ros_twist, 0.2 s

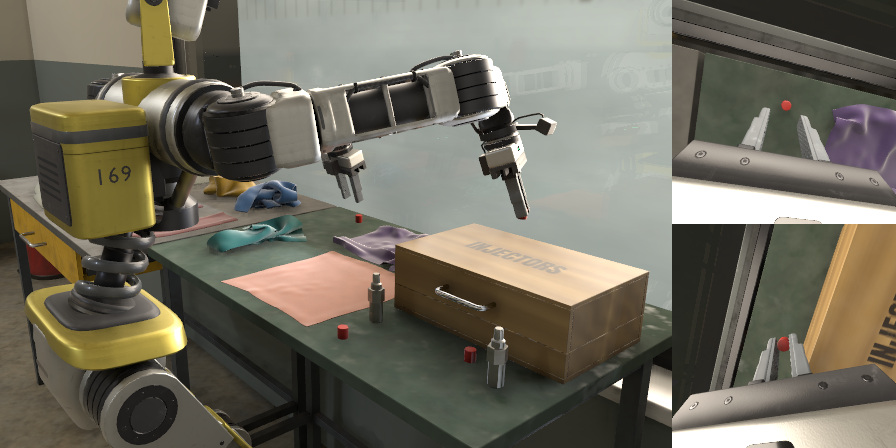R 605 -229 907, 16 -29 -94, -88 -48 0, 16. L 640 290 832, 31 1 -95, 0 -100 -1, 40. Base. Camera -343 -896 1207, 59 76 -28, 78 -62 -1

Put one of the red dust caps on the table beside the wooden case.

right_twist: {linear: {x: -0.093, y: 0.158, z: 0.001}, angular: {x: -0.01, y: -0.01, z: -0.58}}
right_gripper: {position: 0.000}
left_twist: {linear: {x: 0.000, y: 0.000, z: 0.000}, angular: {x: 0.00, y: 0.00, z: 0.00}}
left_gripper: {position: 0.040}
cmd_vel: {linear: {x: 0.000, y: 0.000}, angular: {z: 0.00}}
